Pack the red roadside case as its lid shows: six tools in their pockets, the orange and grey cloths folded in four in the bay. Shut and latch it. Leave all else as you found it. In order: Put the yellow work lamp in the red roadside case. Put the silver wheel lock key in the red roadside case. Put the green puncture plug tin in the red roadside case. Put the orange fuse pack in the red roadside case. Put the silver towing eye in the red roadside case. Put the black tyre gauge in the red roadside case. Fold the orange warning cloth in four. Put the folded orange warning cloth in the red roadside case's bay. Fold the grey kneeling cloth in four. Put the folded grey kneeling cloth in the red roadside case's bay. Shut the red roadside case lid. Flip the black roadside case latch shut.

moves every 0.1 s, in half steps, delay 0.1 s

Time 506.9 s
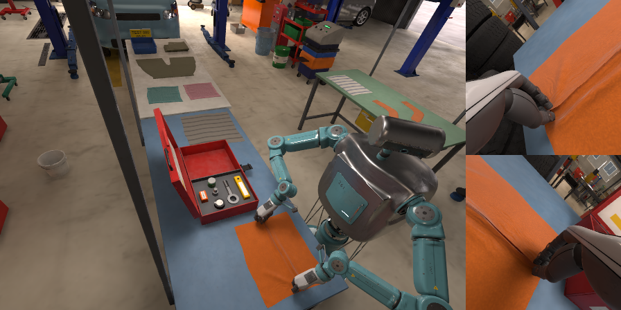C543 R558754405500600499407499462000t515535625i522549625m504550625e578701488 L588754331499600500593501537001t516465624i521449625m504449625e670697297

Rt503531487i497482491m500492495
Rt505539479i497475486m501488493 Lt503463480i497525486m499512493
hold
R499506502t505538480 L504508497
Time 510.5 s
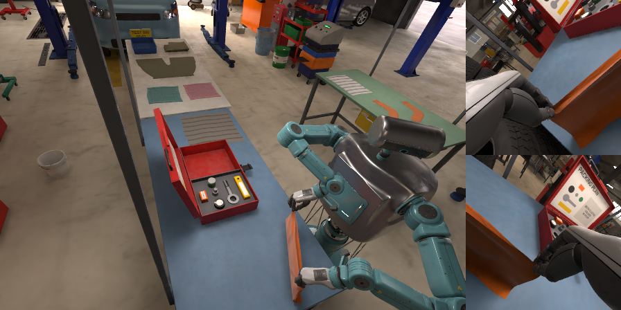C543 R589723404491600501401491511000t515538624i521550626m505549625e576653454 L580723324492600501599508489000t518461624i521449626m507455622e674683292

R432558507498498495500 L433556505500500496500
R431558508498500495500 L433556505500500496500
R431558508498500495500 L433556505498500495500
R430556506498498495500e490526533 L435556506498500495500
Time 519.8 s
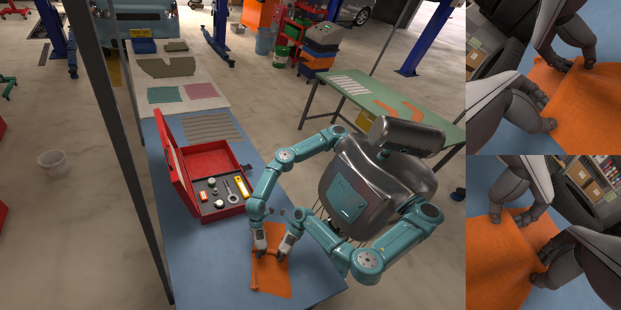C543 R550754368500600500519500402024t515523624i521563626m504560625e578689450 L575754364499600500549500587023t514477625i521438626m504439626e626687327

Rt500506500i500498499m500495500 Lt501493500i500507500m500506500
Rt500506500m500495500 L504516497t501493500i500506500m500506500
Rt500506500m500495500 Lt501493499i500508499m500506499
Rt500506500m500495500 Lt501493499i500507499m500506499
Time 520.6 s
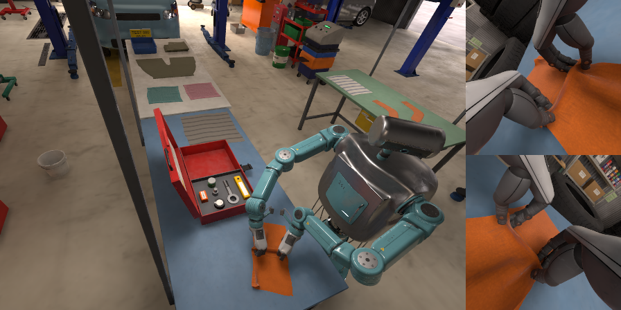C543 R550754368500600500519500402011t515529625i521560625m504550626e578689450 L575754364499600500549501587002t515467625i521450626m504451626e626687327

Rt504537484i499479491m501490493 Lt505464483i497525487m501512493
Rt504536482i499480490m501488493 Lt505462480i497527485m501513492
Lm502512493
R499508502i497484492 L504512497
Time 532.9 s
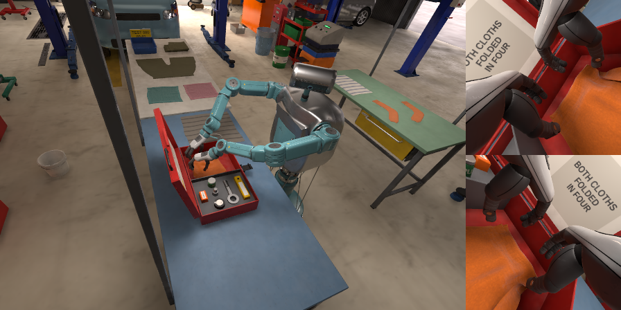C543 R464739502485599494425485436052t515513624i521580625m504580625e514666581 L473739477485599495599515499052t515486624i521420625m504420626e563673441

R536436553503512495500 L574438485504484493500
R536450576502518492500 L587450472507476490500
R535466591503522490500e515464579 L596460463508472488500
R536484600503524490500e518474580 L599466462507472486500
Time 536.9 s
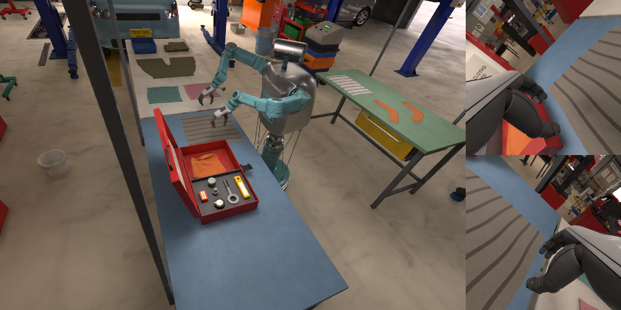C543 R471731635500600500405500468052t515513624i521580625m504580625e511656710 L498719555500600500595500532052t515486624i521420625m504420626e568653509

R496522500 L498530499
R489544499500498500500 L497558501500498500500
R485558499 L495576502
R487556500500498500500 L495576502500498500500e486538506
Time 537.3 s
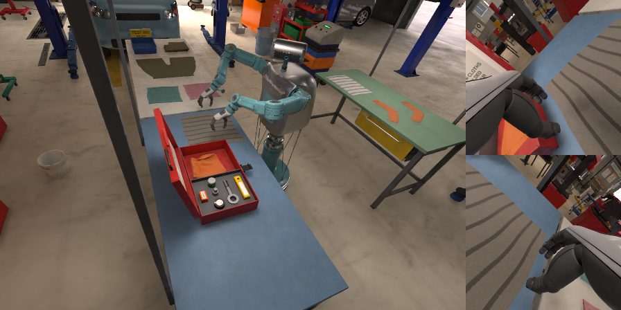C543 R470736635500600500406500467052t515513624i521580625m504580625e510659709 L497727555500600500595500532052t515486624i521420625m504420626e567657509

R489552499500498500500 L497578501e484540510
R491546500 L497574501500498500500e487542509
R494538499500498500500e497530496 L497566501e489540508
R496530500e499530502 L497554501e492534507
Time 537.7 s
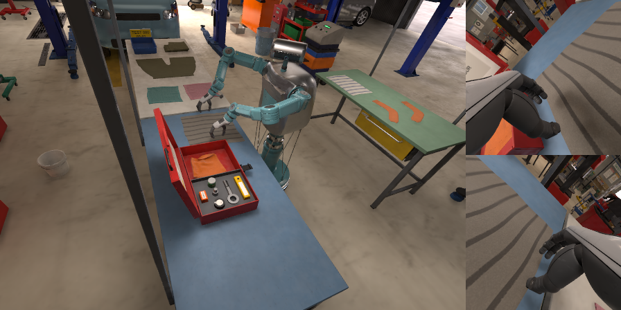C543 R467747635500600501406500466052t515513624i521580625m504580625e508664707 L496743555501600500594499534052t515486624i521420625m504420626e564666511

R499526502 L497544501e495528506
R499526502 L498538499e495522506
R500526500 L500534500
R500524500 L502532501
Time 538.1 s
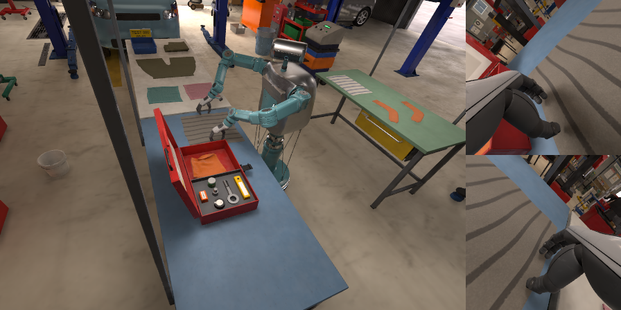C543 R467752635500600500406500466052t515513624i521580625m504580625e508669706 L496752555501600500594499534052t515486624i521420625m504420626e563672513

R498514499 L500520500
hold
L500504500500498500500
hold
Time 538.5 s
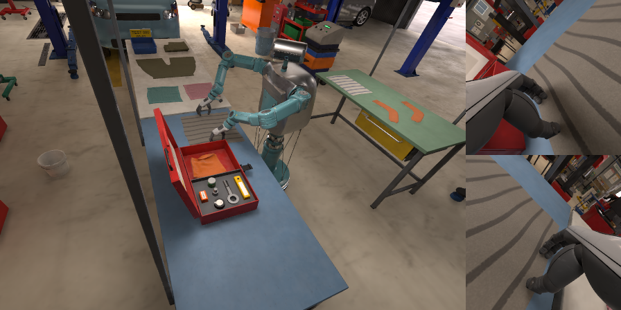C543 R467754635500600500406500466052t515513624i521580625m504580625e507671706 L496754556500600500594500534051t515486624i521420625m504420625e562674513

Rm500501501
Ri500501500 Lt501500500m500499500
R500506500t500505500i500495500m500495500 Lt501495500i500505500m500505500
L500506500
Ri500495500m500495500
Rt501505500i500495500m500495500 Lt500496500i500505500m500505500
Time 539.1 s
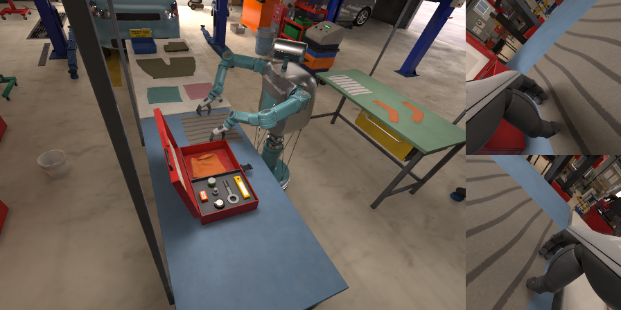C543 R467754635500600500406500466048t515514625i521577625m504577625e507671706 L496755556500600500594500534046t515484624i521423625m504423625e562674513

R500508500i500495500m500495500 Lt500496500i500505500m500504500
Rt500505500i500495500m500495500 Lt500496500m500504500
Rt500505500i500495500m500495500 Lt500496500i500504500m500504500
Ri500495500m500495500 Lt500496500i500504500m500504500
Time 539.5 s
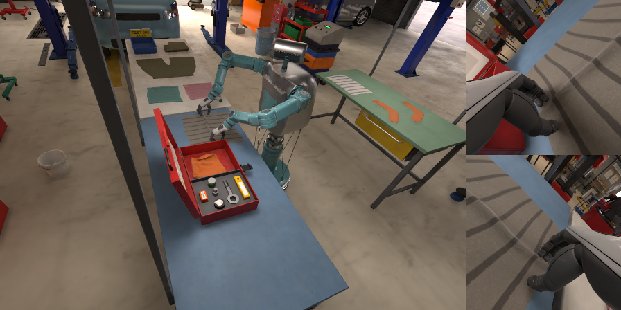C543 R467754635500600500406500466040t515517625i521572625m504571625e507671706 L496754556500600500594500534038t515482624i521428625m504428625e562674513

Rt501506500i500495500m500495500 Lt500495500i500504500m500504500
Rt501506500i500495500m500495500 Li500504500m500504500
Rt501506500i500495500m500495500 Lt501495500i500504500m500504500
Rt500506500i500495500m500495500 Lt501495500i500504500m500504500
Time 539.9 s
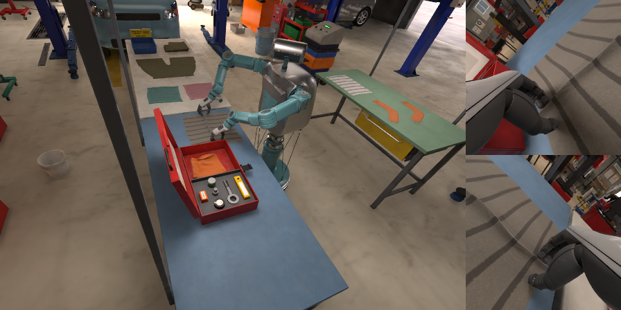C543 R467754635500600500406500466030t515520625i521566625m504566625e507671706 L496754556500600500594500534031t514478624i521432625m504433625e562674513

Rt500507500i500495500m500495500 L501508498t501495500i500504500m500504500
Rt500507500i500495500m500495500 Lt500495500i500504500m500504500
Rt500507500i500495500m500495500 Lt500495500i500504500m500504500
Rt501507499i500494500m500495500 Lt500494500i500505500m500504500
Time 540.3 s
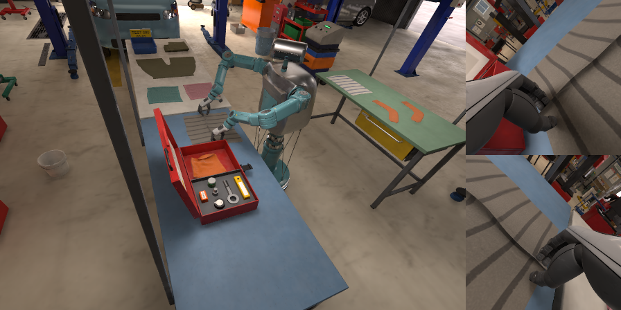C543 R467754635500600500406500466020t515525625i521560626m504560625e507671706 L496754556500600500594500534022t515474625i521436625m504437625e562674513

Rt501508499i500494500m500495500 Lt500494500i500505500m500504500
Rt501507500i500494500m500495500 Lt501494500i500505500m500504500
Rt500505500i500494500m500495500 Lt501494500i500505500m500504500
Rt500506500i500494499m500494500 Lt501493499i500505500m500505500
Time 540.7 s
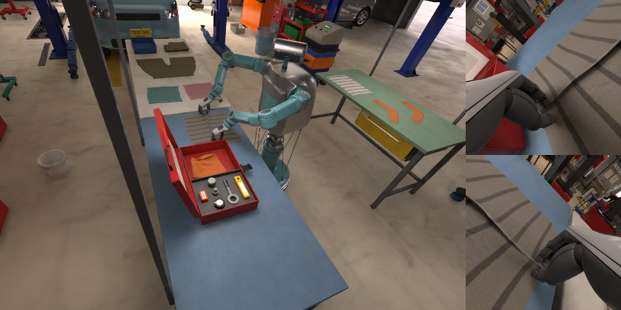C543 R467754635500600500406500466007t515532625i521554626m504554626e507671706 L496754556500600500594500534013t514469625i521441625m504442625e562674513

Rt500501499i500493498m500494499 Lt500493499i500506499m500505500
Rt500505499i500496499m500498499 Lt500493499i500507499m500505500
Rt502519494i498488495m500494496 Lt500498499i500502499m500505500
Rt504533487i497481491m501490494 Lm500506499
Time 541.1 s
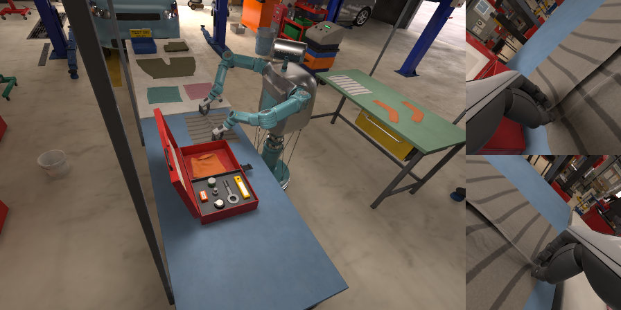C543 R467754635500600500406500466003t515532625i522550626m504550626e507671706 L496754556499600500594501534005t515466625i521445626m504446626e562674513

Rt505540480i497474486m501487493 Lt501489497i499506498m500503498
Rm501488493 Lt502475491i499516494m501507496
Lt504463483i498524489m501511493
Rm501488493 Lt504461480i498525487m501513493
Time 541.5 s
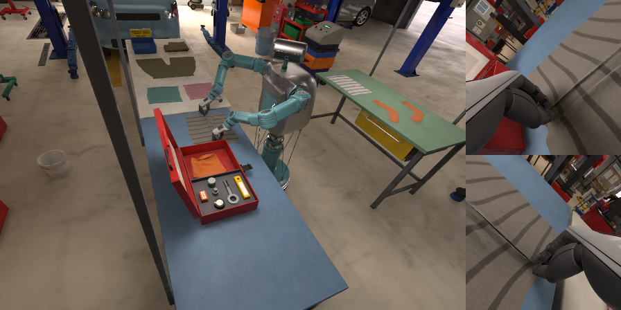C543 R467754635500600500406500466000t515537624i521549625m504549625e507671706 L496754556499600500594501534002t516465624i521447625m504448625e562674513

Rt505538480i497474485
R501508503m502489494 L503508499i497524487
R501504503 L503504499i498525487
R501500503 L504498497m501513493
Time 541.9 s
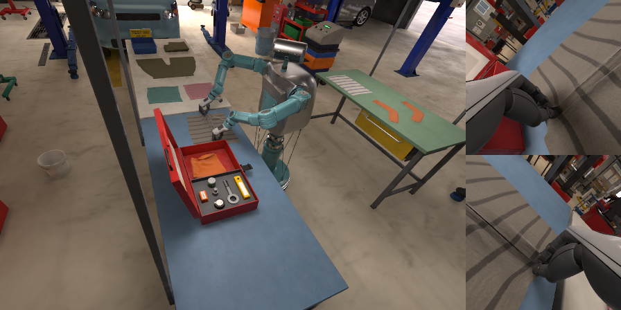C543 R467754635500600500406500466000t515537624i521550625m506548625e507671706 L496754556499600500594501534000t517461624i521448625m504448625e562674513

R501494503 L502492496
R501484503i496473485 L502486496t503464480i497526486
R499476502 L501478498500500500500i497527486
R499472502 L501472498m502507496
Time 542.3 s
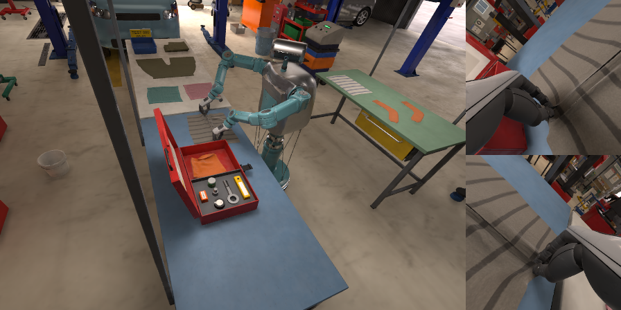C543 R467753635500600500406500466000t515537624i522550625m505548625e508670706 L496753556500600500594500534000t517460624i521447626m503455622e562673513

R499466502 L501466498e502474496
R501446503498500504500e508470515 L503446499499500502500t503464480e505462494
R505422503497500505500 L504422502497500505500m501508496e512452490
R507404504496500507500 L505404503496500507500e517446488
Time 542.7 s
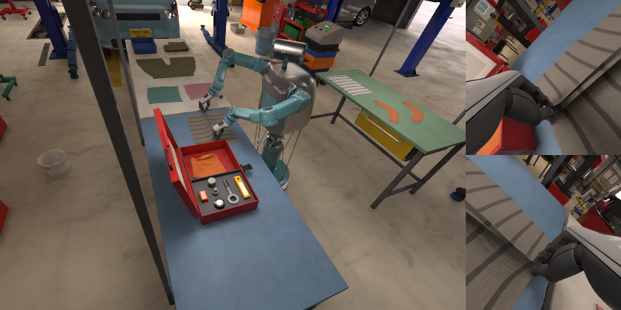C543 R467745635499600500406499466000t516537624i522550625m505548625e509666708 L496745556499600500594501534000t517460624i522447626m505455623e563668512

R507398504498500508500 L508398502496500507500e519444489
R507398504498500508500 L510398503496500507500e520444492
R510400507496500507500 L512400508496500507500i496528485e518448495
R517406520496498507500 L523406520496498507500e515446501
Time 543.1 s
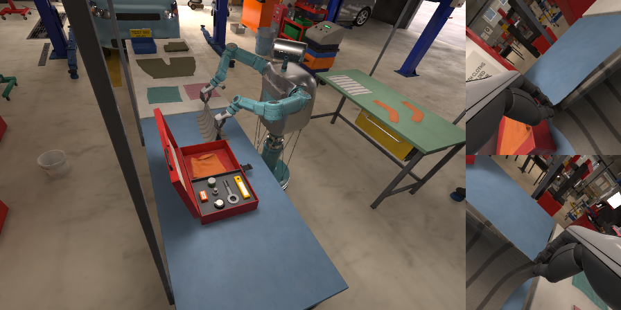C543 R468724636493600498406493466000t516537624i522550625m505548625e513657714 L498724556494600498594507534000t517460624i522447626m504456623e567657509

R522420528496494507500 L537418534496494507500
R514440527497484505500 L555440547497484505500
R504462524499476502500 L567462555499476502500
R501476525500474500500 L571478559500474500500e468468551
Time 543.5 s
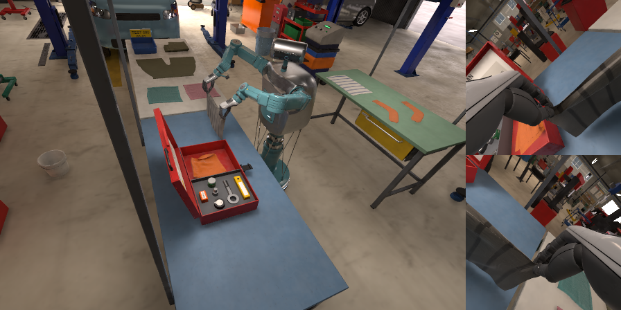C543 R472707640488599495409487461000t516537624i522550625m505548625e520653723 L505707562488599496591512539000t517460624i522448626m504456623e569647511

R506484528500474500500 L573484565498474499500e461468561
R510490529499474502500 L574490568498476499500e458470571
R513494529499476502500 L570494570498476499500e462456586
R514496527500476500500 L568496569500476500500e468454598
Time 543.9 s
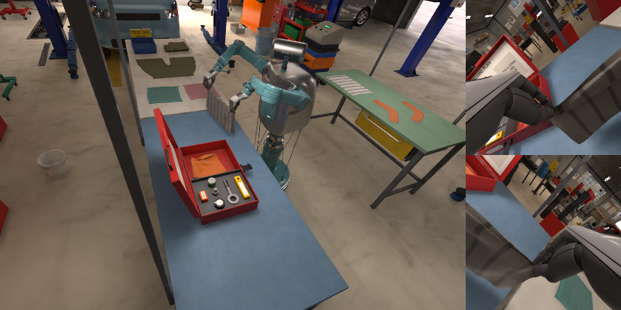C543 R473703646489599492418487445000t515537624i522550625m505548625e526656731 L520703575489599493583513555000t517460624i522448626m504456623e561641523

R514496525500476500500 L568498569500476500500e479444606
R507506517500476500500 L562506564500476500500e486452609
R500518504500476500500 L550518553501476498500e479488588
R485536486504484497500 L515536519502484496500e475524532
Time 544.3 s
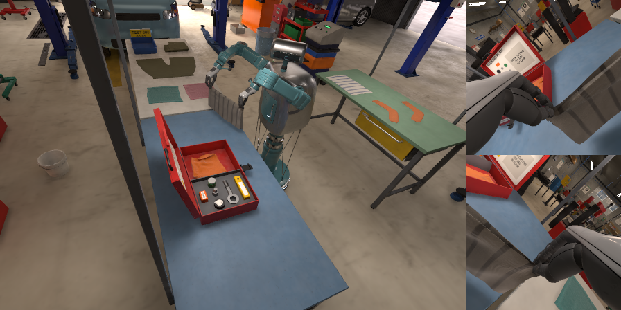C543 R476703650490599490428486432000t515537624i522549625m505548625e532660736 L535703589489599491572514568000t517460624i522448626m504456623e557630545

R470548470 L483548480504494495500
R465554458504500497500 L467554459
R463554457504500497500 L462556455504500497500
R459556456504500497500 L459556453504500495500
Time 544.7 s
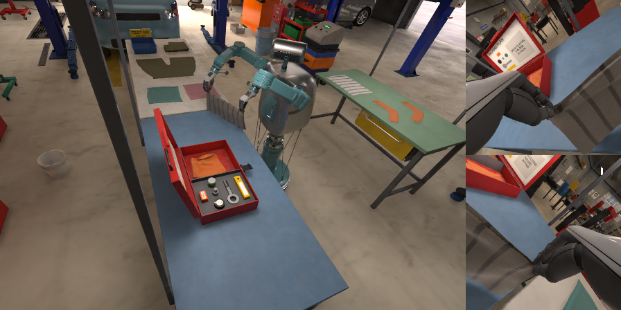C543 R471712645492599492433489427000t515537624i522549625m505548625e526659731 L534712588492599492567511573000t517460624i522447626m504456623e553636546

R457560452504500497500 L454560448504500495500e499548444
R456560449504500497500e449500428 L453560446504502497500
R454558448504500497500 L454560444504502497500
R454556448504500497500 L453558446504502497500e508544453
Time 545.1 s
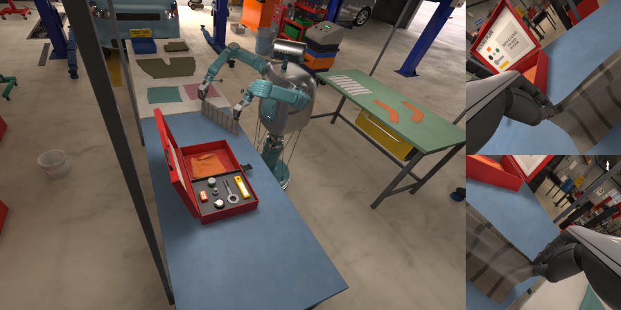C543 R462724636495600494433493426000t515537624i522549625m505548625e515659718 L525724579495600494567508574000t517460624i522447626m504456623e553644537

R456558449504500497500 L453560446504500497500e509562446
R454558448504500497500 L454562444504500497500
R454560448504500497500 L452562443504500497500
R455556451503500499500 L453560446504502497500
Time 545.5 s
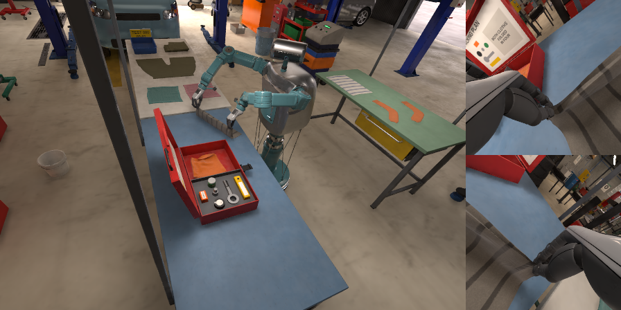C543 R453736625498600497433497426000t515537624i522549625m505548625e506662701 L516736568498600497567504574000t517460624i522447626m504456623e554655527

R456554454503500499500 L455558447504502497500
R460548458503500499500 L461550452504502497500
R467540464 L466540456
R471532468 L471534464
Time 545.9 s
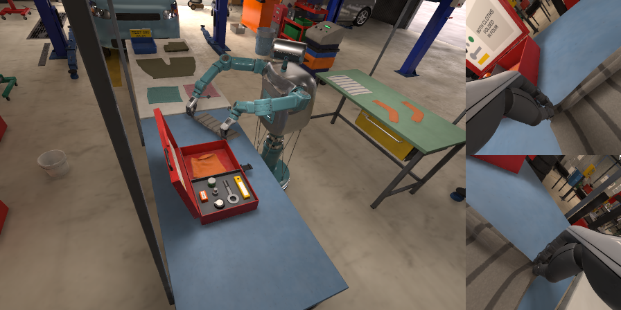C543 R444747615500600500433500426000t515537624i522549625m505548625e502672686 L507747559500600500567500574000t517460624i522447626m504456623e555663523

R475526474 L476528468e502514496
R483518485 L486518480
hold
hold
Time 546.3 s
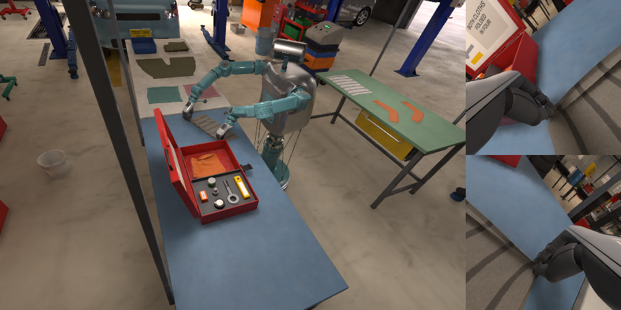C543 R439753610500600500433500426000t515537624i522549625m505548625e502679676 L502753553500600500568500574000t517460624i522447626m504456623e556666522

hold
R496500498t505536481i496474486 L500504496t503465481i496527486
R497498496t503524489i498486493m499498497 L498502495500500500500t501478490i498515493m500497500
R495496496t500498499i499510501m499517501 L496500494t499506500i499491500m499478503
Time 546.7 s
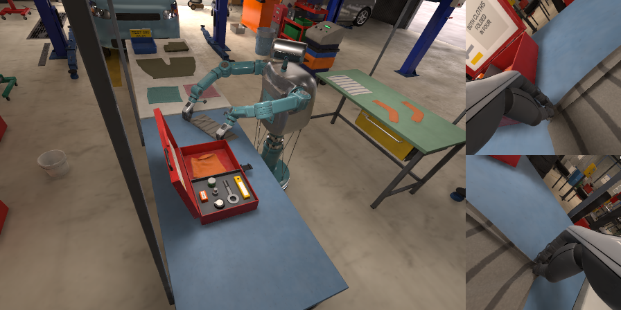C543 R439753610500600500433499426000t515537624i522549625m505548625e502679676 L501753553500600500568500574000t517460624i522447626m504456623e556666522

R494494495t500478500i501528500m499529501 L495498493t497526501i500473500m500470503
R495494493t501474500i503530499 L495496491t497530501i498476500m500468502
R495492491t500476501i502524499m500517500 L495492493t498527500i498478499m501481500
R495486493t500490500i501510499m500508499 L495486493t500511499i499492498
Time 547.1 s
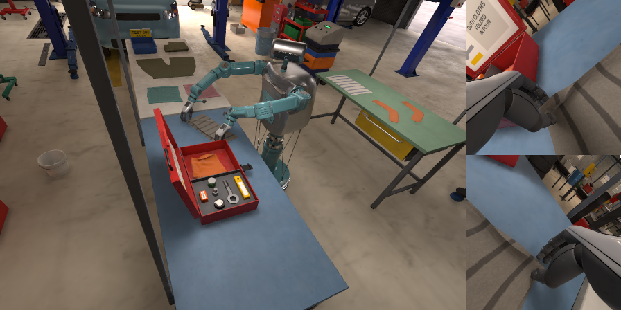C543 R438752609500600500433499426034t515523624i521571626m504572626e502679675 L501752552500600500568500574034t515478625i522428627m503429626e556666521

R495482493i500501500m500504500 L492480494t500502500i500497499
R494472495m500502500 L494472495
R494462495 L494462495t500498500
R499454497e496466503 L492442498e508462497
